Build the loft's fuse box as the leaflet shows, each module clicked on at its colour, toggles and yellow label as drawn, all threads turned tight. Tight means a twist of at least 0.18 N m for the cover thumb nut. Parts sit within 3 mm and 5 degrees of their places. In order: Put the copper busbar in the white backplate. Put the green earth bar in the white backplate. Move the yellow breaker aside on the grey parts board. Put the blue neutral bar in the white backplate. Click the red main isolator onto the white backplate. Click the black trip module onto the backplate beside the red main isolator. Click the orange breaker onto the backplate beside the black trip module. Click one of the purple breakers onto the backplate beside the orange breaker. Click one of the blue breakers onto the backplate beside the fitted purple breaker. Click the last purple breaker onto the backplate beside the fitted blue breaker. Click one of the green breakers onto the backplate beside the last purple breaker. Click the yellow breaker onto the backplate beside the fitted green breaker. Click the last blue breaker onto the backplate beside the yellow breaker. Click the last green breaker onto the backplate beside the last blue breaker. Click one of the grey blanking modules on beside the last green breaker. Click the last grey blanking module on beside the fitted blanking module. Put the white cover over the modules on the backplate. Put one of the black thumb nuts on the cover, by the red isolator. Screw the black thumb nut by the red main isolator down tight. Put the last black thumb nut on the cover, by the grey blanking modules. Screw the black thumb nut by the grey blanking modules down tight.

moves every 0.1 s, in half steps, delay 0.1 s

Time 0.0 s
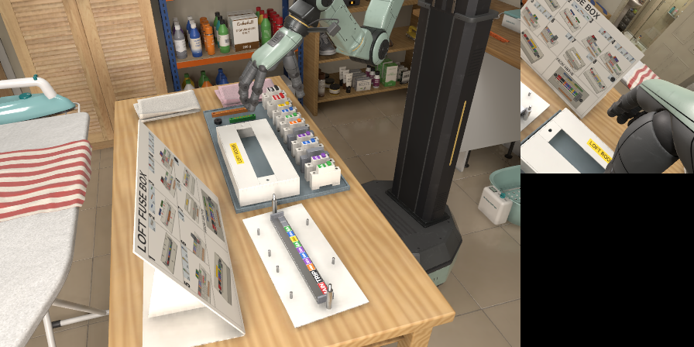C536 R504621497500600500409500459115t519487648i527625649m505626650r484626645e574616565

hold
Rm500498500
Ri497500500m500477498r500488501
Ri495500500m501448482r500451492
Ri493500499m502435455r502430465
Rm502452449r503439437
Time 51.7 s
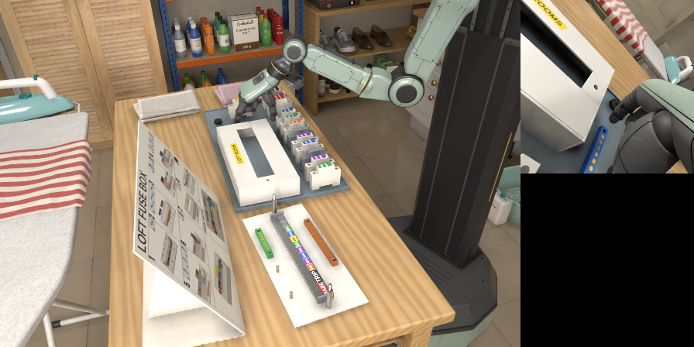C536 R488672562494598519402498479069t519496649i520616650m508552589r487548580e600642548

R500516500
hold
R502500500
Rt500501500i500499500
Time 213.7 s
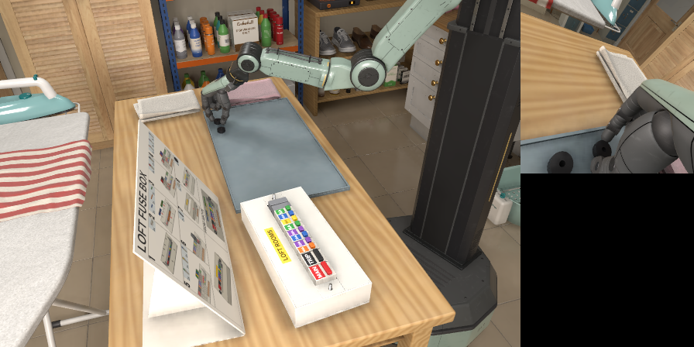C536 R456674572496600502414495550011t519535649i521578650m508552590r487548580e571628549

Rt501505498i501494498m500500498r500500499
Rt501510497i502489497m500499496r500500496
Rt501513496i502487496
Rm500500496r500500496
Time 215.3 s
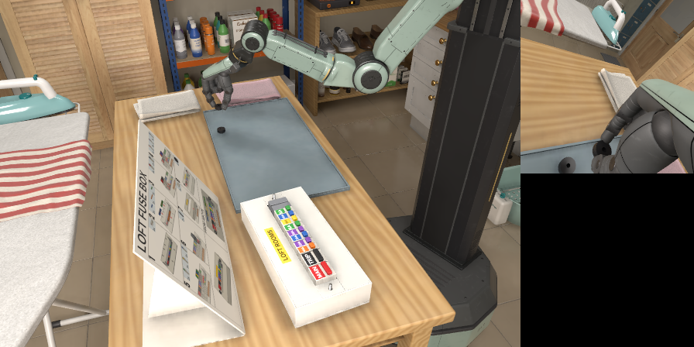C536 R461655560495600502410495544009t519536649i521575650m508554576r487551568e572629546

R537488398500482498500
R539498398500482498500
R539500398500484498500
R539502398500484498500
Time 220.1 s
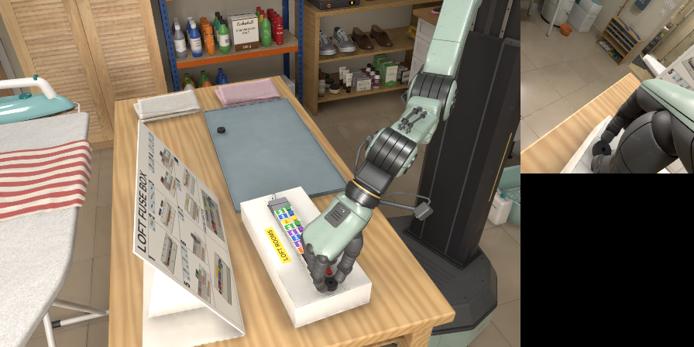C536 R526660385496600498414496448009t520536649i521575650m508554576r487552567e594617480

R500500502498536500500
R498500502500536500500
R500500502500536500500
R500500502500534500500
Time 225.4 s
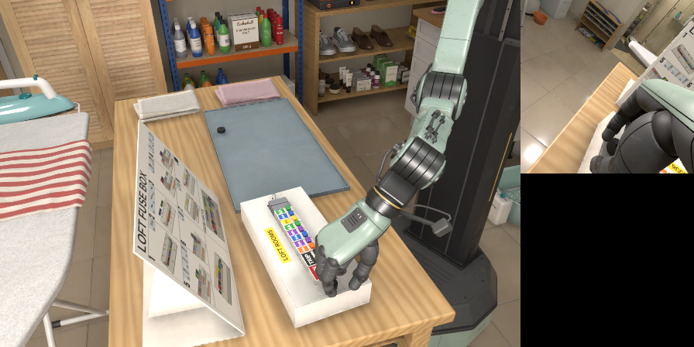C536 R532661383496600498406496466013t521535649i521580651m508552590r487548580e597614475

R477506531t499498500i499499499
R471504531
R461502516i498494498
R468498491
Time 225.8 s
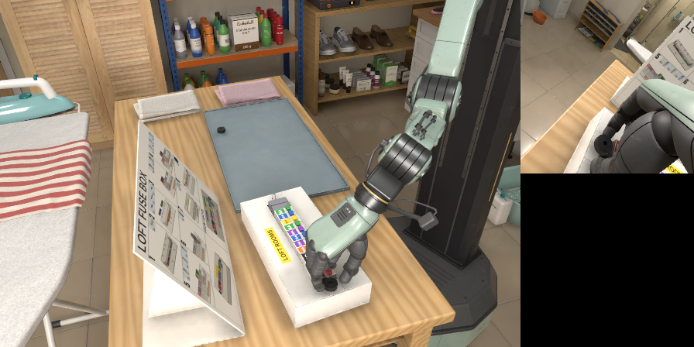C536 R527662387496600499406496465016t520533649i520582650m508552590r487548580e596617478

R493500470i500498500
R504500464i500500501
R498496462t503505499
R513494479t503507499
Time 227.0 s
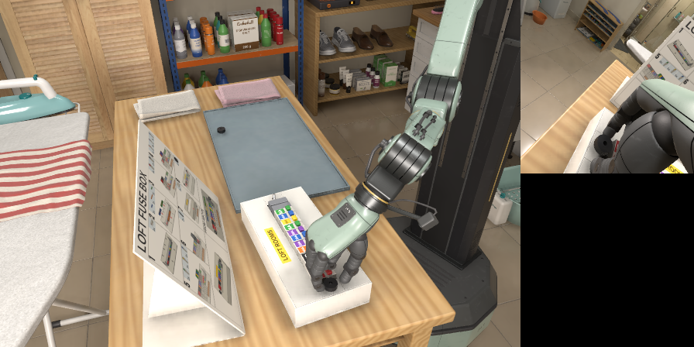C536 R527662387496600499406496465015t520533648i520582650m508552590r487548580e596617478

R491500470i500498500
R502500464i500500501
R500496462t503505500i500501501
R513494479t504507499
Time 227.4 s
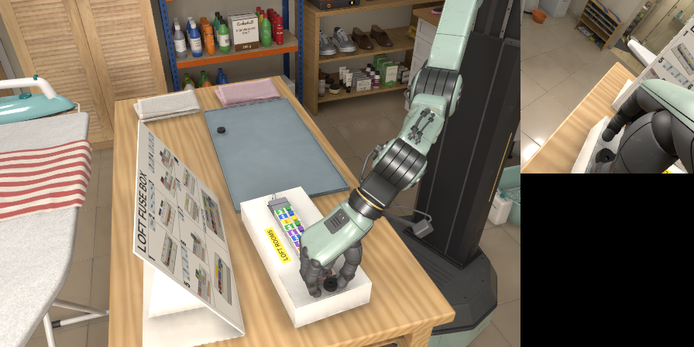C536 R525661381497600499406497466020t518527649i520580650m508552590r487548580e593611474

R548496506t502507499
R551502526t501502500
R515502525t500499500
R489504517t499499501
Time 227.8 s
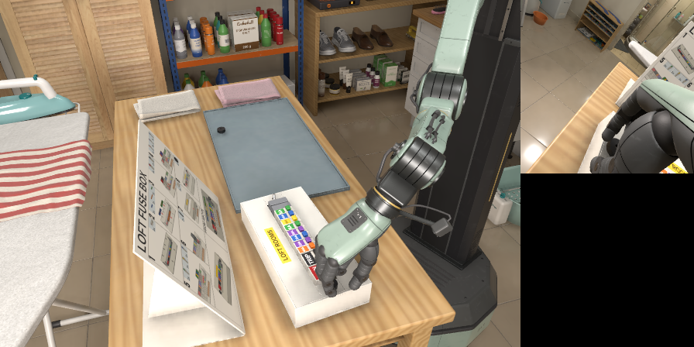C536 R532661383496600498406496466014t520534649i521580650m508552590r487548580e597614475

R486506511t499499500
hold
R494502510i498500500
R496502510i498499499
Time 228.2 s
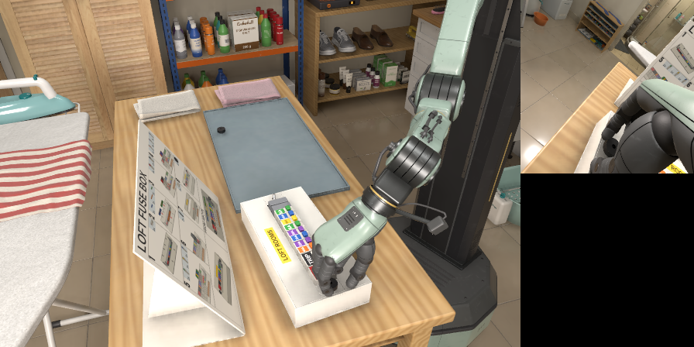C536 R530661383496600498406496465015t520533649i521581651m508552590r487548580e597615476

hold
Ri499495499
R499502514
R495502528i499494499
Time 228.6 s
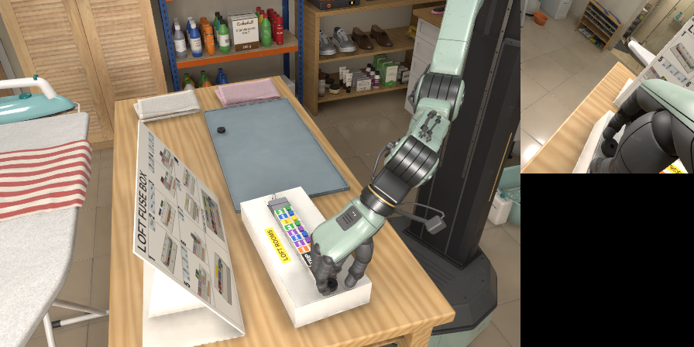C536 R530661384496600498406496465016t520533649i520583650m508552590r487548580e597615476

R481502525i500492498
R464502506i500489498
R469500483i500491498
R493500472i500499500
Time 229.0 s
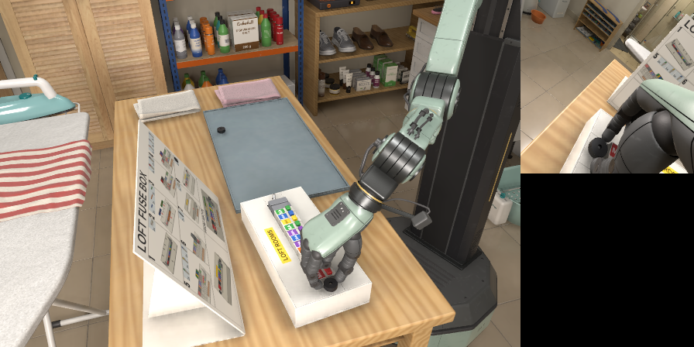C536 R524661386496600499406496466014t519532649i521577649m508552590r487548580e595615478

R502498466i500503501
R498496462t504506499i499504501
R517494481t504507499
R550498510t502507499
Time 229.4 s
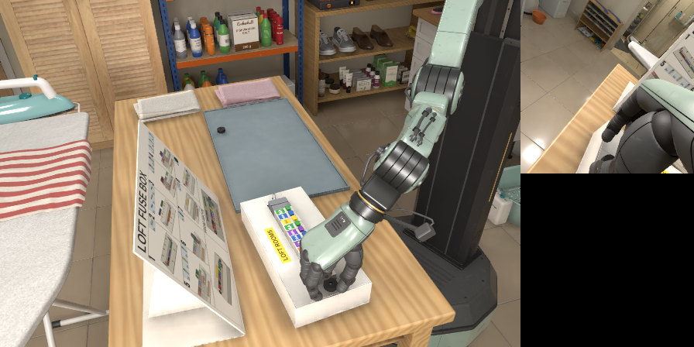C536 R525661379496600499406496466016t519531649i520579650m508553590r487548580e593608472

R547502526t500501500
R511502528t499499500
R485504527
R479506533
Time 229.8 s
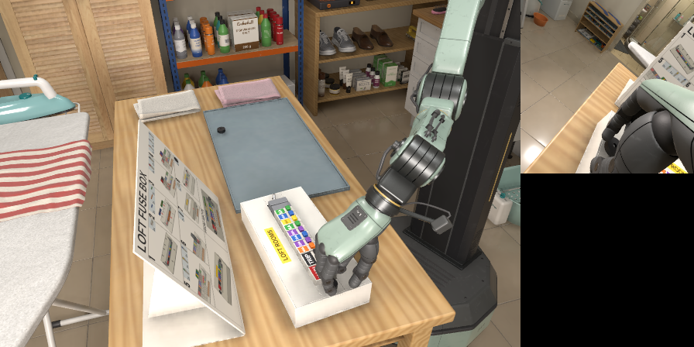C536 R531660383496600498406495465014t520534648i521580650m508553590r487548580e597615476

R469506531
R461504514i499494499
R469498487i500494499
R495500470i500498500
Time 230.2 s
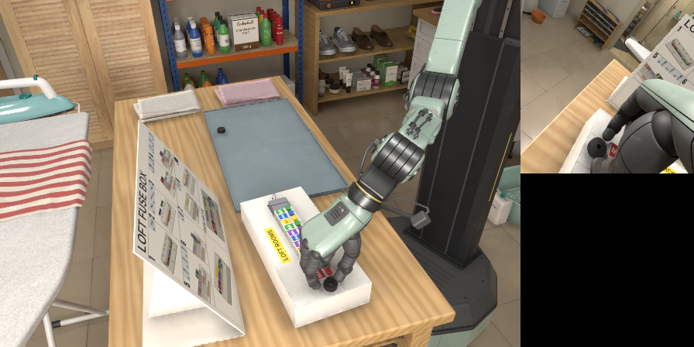C536 R524661387497600498406496466016t519532649i520580650m508552590r487548580e594615478

R504500464i500499500
R498494462t503506500i500501500
R515494481t504507500
R550496510t502507499
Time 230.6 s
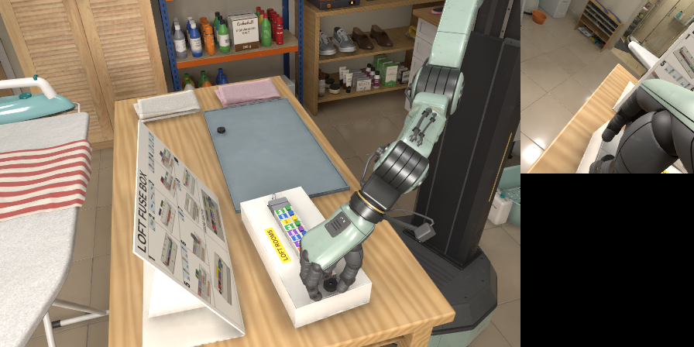C536 R525660379496600499406496466016t519531649i520579650m508552590r487548580e593609472

R549502526t501502500
R513504525t499499500
R485504527
R477506533
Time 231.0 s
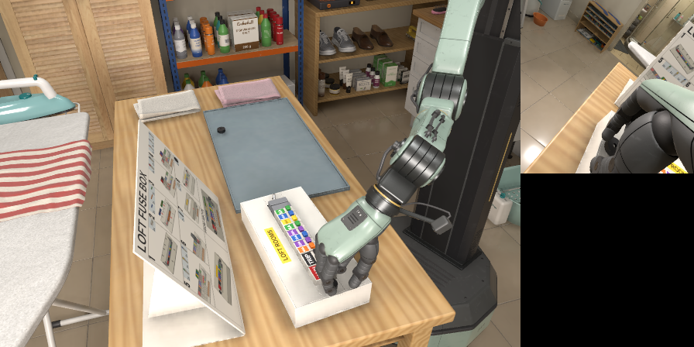C536 R532660383496600498406495466013t520534649i521580650m508552590r487548580e597615476

R471506529
R461506514i499494499
R469500489i499494499
R495500470i500498500
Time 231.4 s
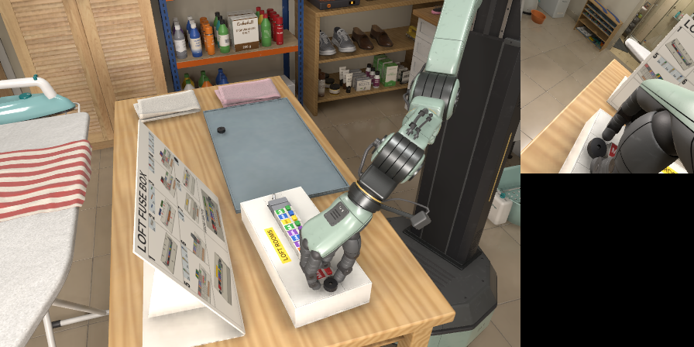C536 R524661387496600498406496466016t519531649i520580650m508552590r487548580e594615478

R504498462i500501500
R498494462t503505499i500501500
R515494481t504507499
R550496510t502507499
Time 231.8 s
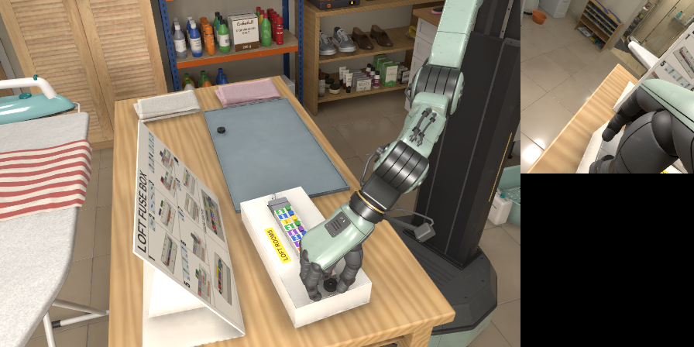C536 R525661380497600499406496466018t519529649i520580650m508552590r487548580e593609472

R549502526t501502500
R513504527t499499500
R485504527
R479506533
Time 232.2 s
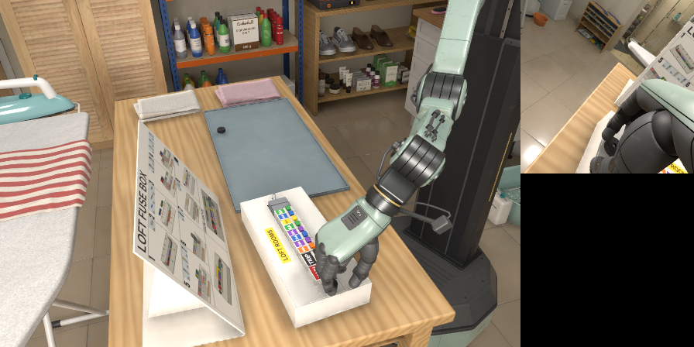C536 R531660383496600498406495465014t520534649i522580650m508552590r487548580e597615476

R471506529i498498500
R461506514
R469500487i499494499
R495500470i500498499
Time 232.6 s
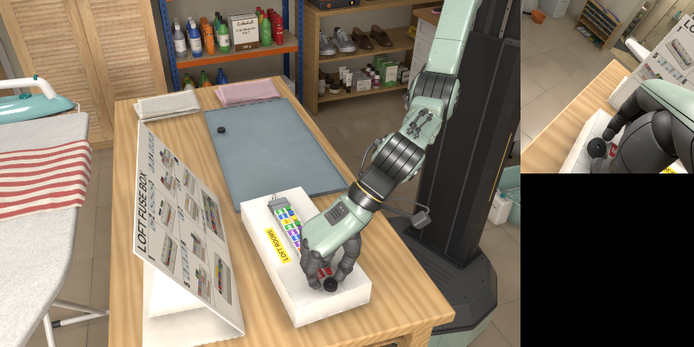C536 R524661387496600498406496466016t519532649i520580650m508552590r487548580e594615478

R502500464i500500499
R498494462t503505499i500501500
R517494481t503507499
R550496510t502507499
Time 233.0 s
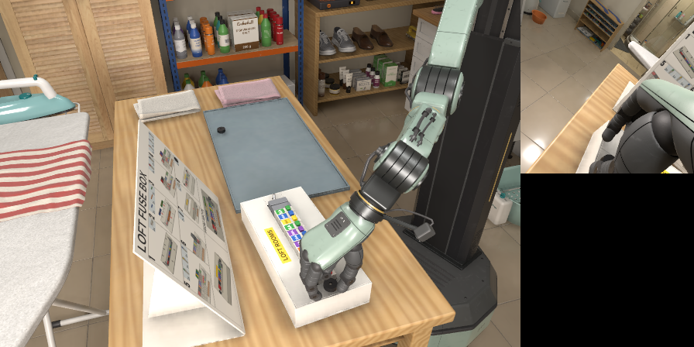C536 R525660379496600499406496466016t519531649i520579650m508553590r487548580e593609472

R549502526t500502500
R511504526t500499500
R483504525
R479506533
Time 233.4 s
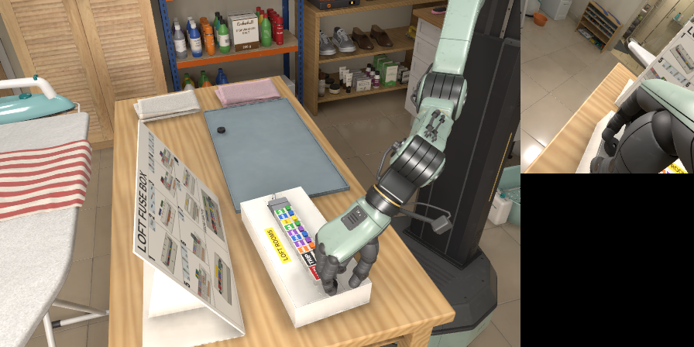C536 R531660383496600498406495465014t520533648i521580650m508553590r487548580e597615476

R471508529i498499500
R461508514
R469500489i499494499
R495498470i500498500
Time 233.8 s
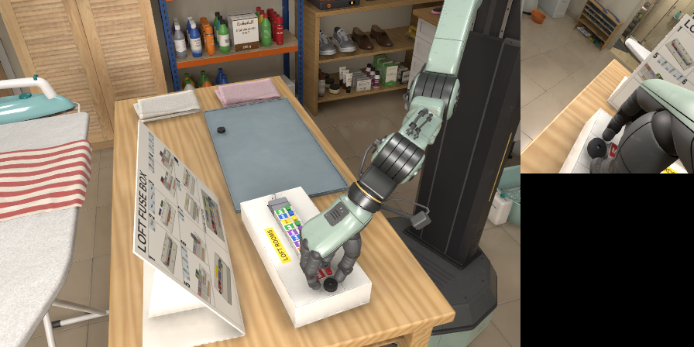C536 R525661387496600498406496466015t520533648i520581650m508552590r487548580e594615478

R504498464i500499500
R498496462t502506500i500501500
R515494481t502507500
R552496510t501507500
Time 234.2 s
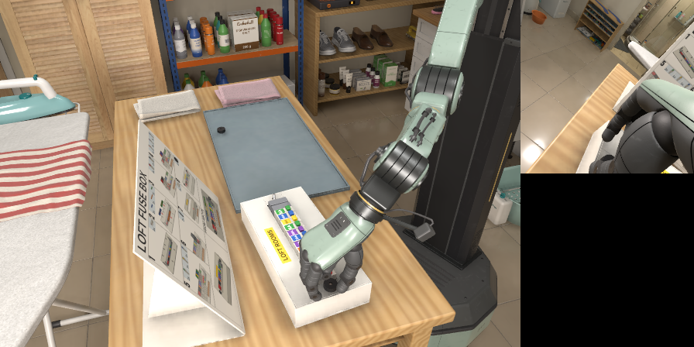C536 R525661380496600499406496466016t520531649i520579650m508552590r487548580e593609472

R549502526t500502500
R511504526t500499500
R487504517
hold
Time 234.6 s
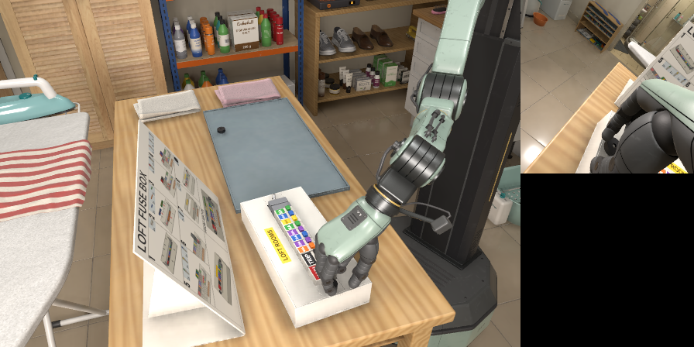C536 R531660383496600498406495465013t520534649i521580650m508552590r487548580e597615476

hold
R496502510i498499500
R498502510
hold
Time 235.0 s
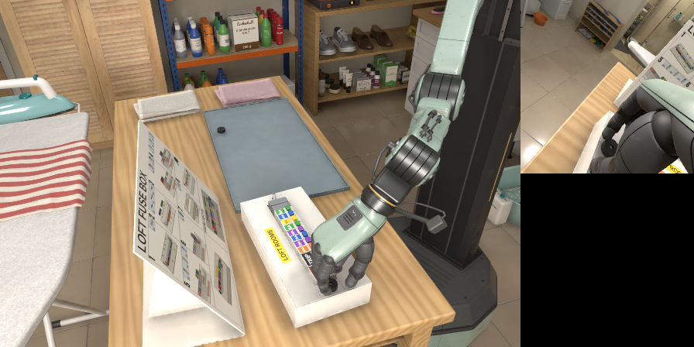C536 R530661384496600498406496465015t520533649i521583651m508552590r487548580e597615476

R500504506i499495499
R499504516
R493504528i500494499
R479504523
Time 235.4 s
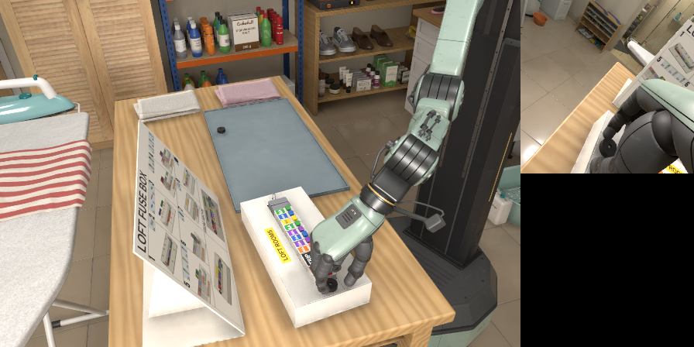C536 R529661385496600498406495465017t520533649i520585651m508553590r487548580e597616477

R464504506i500490498
R473500483i500492498
R495500470i500499500
R502498466i499503500
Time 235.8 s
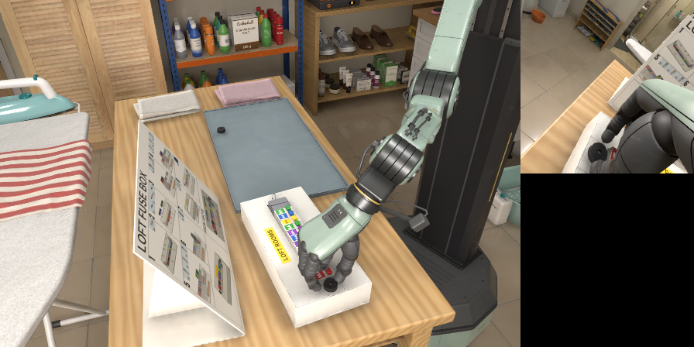C536 R524661385497600499406497466017t517528649i521576649m508552590r487548580e594613476

R498496464t503506499
R519496483t503507499
R553498512t501506499i500501501
R547502528t500501500
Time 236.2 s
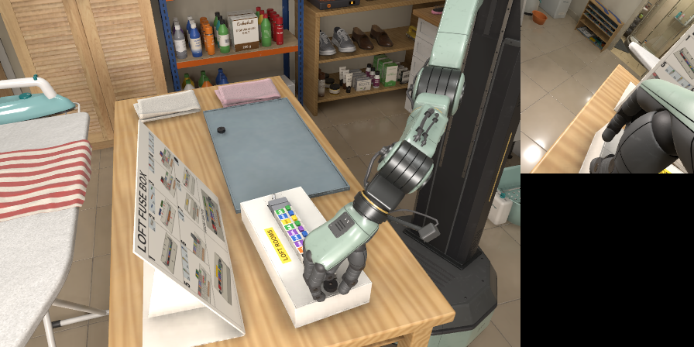C536 R528661380497600499406496466013t520533649i520579649m508553590r487548580e594609472

R509502526t499499500
R483504527t499498500
R477506533i499499499
R469508527
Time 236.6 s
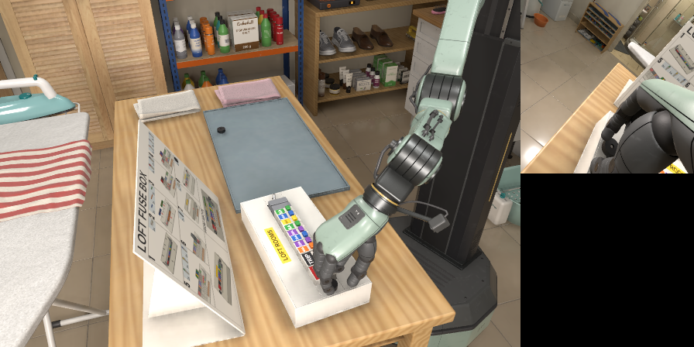C536 R530660384496600497406495465015t520533649i522582651m508552590r487548580e597616477

R460506512
R471500487i499495499
R497500470i500499500
R504500464
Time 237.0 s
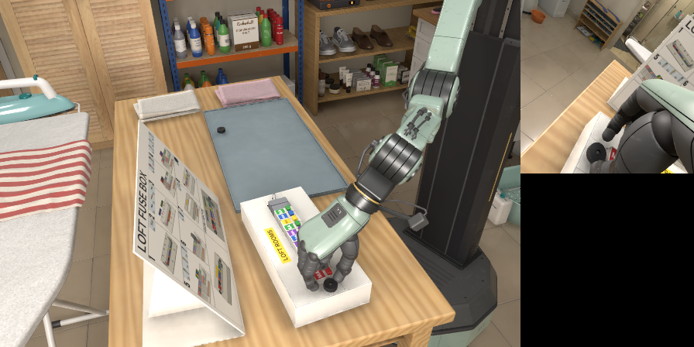C536 R524661385497600499406497466019t517528649i520579650m508552590r487548580e593613476

R498494462t503506499
R519494483t503507499
R555496514t502507499
R547502528t500501500
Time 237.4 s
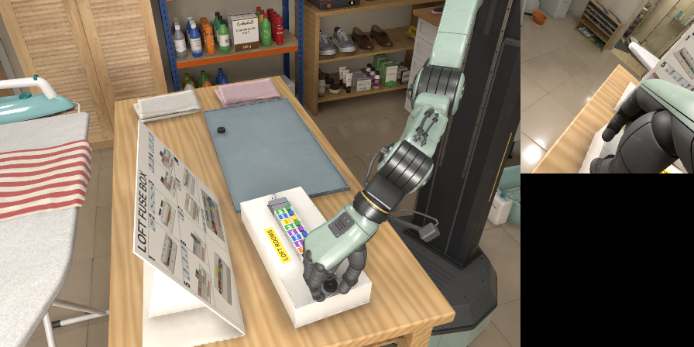C536 R528661380497600499406496466014t520533648i520579650m508552590r487548580e594609472

R507504526
R481506525t499498500
R477508533i499500500
R471508527
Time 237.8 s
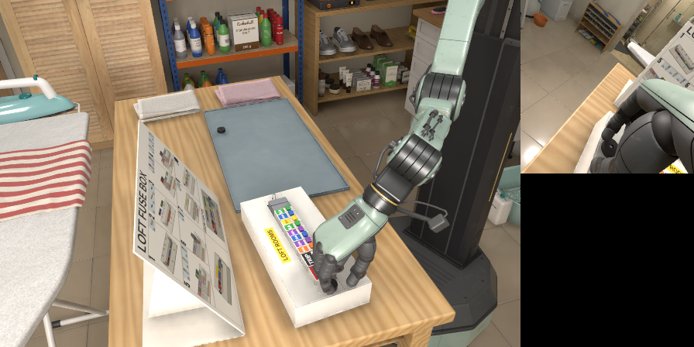C536 R530660384496600497406495465014t520533648i521581650m508552590r487548580e597615477

R460510512
R471504487i499496500
R497500470i500499500
R504498464t502504500
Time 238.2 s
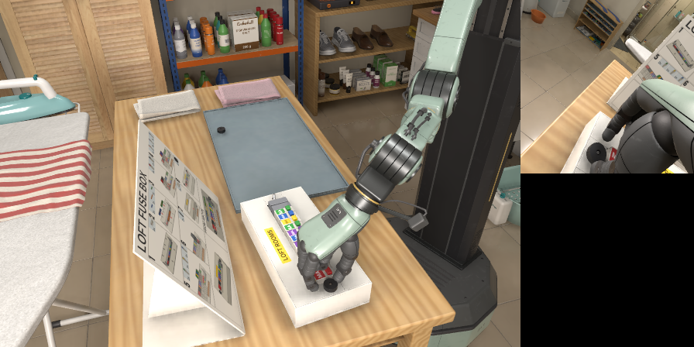C536 R524661385497600499406497466019t516528649i520580650m508552590r487548580e593613476

R500494462t504506500
R519496483t504508500
R553498512t502507500
R547502528t500501500
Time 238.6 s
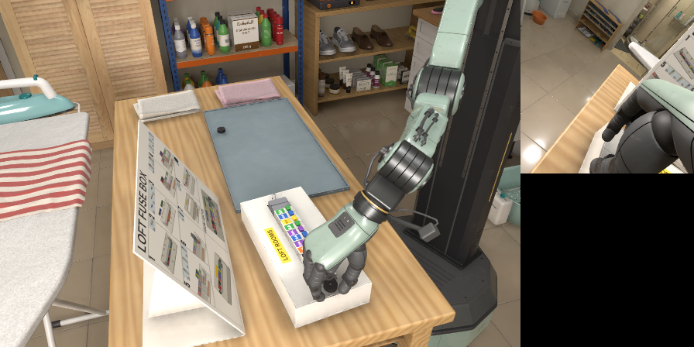C536 R528661380497600499406496466013t520534649i520580650m508552590r487548580e594609472

R509502526
R483504525t499498500
R477506533
R471508527
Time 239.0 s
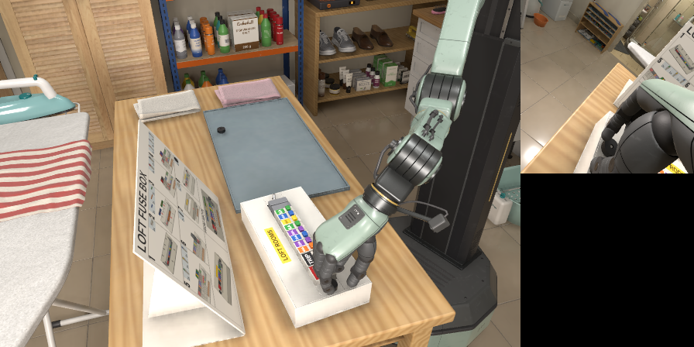C536 R530660384496600498406495465014t520533649i521581650m508552590r487548580e597616477

R460510512
R471506487i499496499
R495500468i500499500
R502498464
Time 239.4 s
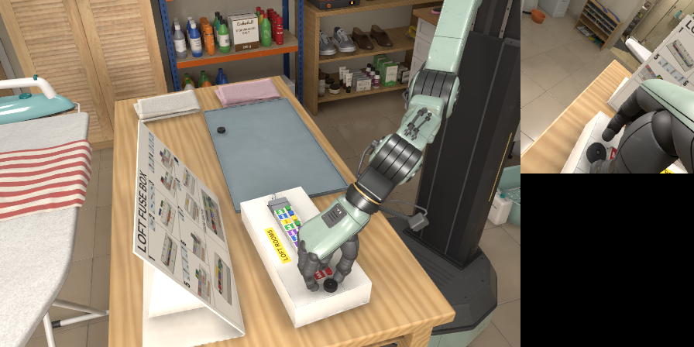C536 R524661385497600499406497466019t516528649i520580650m508552590r487548580e593614476

R498496464t504506499
R519496483t504508499
R555496512t502507499
R547502526t500502500
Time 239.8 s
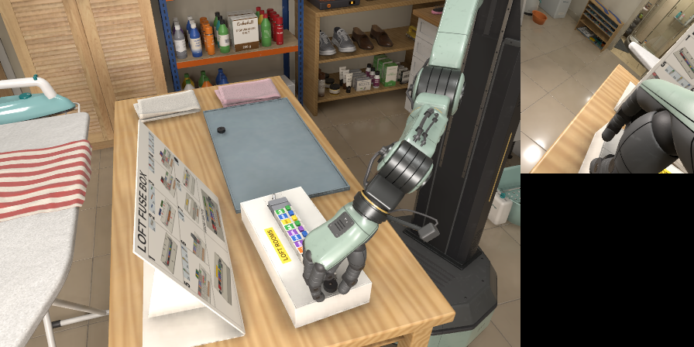C536 R528661380497600499406496466014t520533649i521580650m508552590r487548580e594609472

R507504526t499499500
R483504527t499498500
R479506533
R471508527
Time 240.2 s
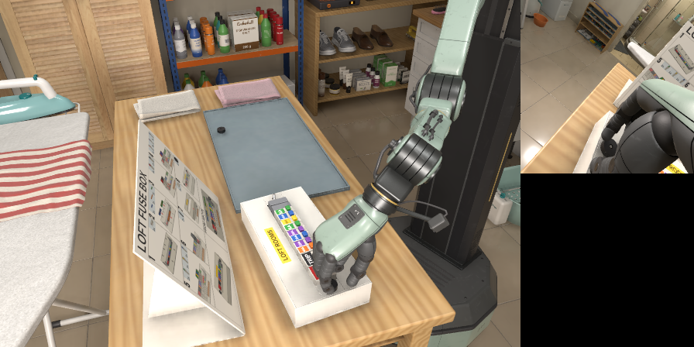C536 R530660384496600497406495465015t520533649i521581651m508552590r487548580e597616477

R460510510i499497499
R471508485i499497499
R495500468
R504498464
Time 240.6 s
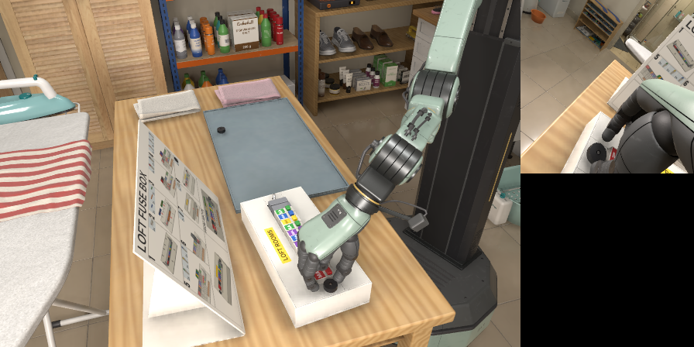C536 R524661385497600499406497466019t516528649i520579650m508552590r487548580e593613476

R498494464t504507499
R519494485t503508499i500501500
R555498512t502507499
R547502526t500501500
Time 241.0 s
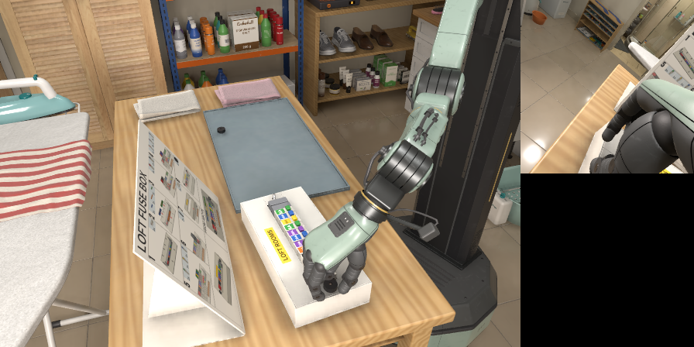C536 R528661380497600499406496466013t520534648i520580650m508552590r487548580e594609472

R509502526t499499500
R487504517t499498500
R486506511i499500500
R494506508
